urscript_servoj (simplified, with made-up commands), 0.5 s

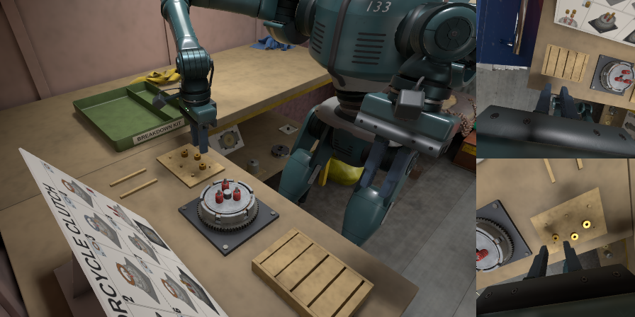R joints 105 42 -119 111 -87 69 -104, 421 -178 85, 1 -1 -100, -18 -98 1, 30. L joints 104 67 -91 126 -91 89 -120, 405 257 219, 26 0 -97, 1 -100 0, 18. Torso joints 395. Base. Camera 784 379 515, -54 -61 -58, -74 67 -1
right: servoj([1.8289, 0.7307, -2.0791, 1.9433, -1.5185, 1.1977, -1.8094])
right: rq_move(185)
left: servoj([1.8086, 1.1683, -1.5819, 2.2066, -1.5949, 1.5481, -2.0957])
left: rq_move(213)
set_torso([0.395])
set_base([0.000, 0.000, 0.0000])

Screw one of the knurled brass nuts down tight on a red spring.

right: servoj([1.7684, 0.7139, -2.1004, 1.9216, -1.5754, 1.1509, -1.8134])
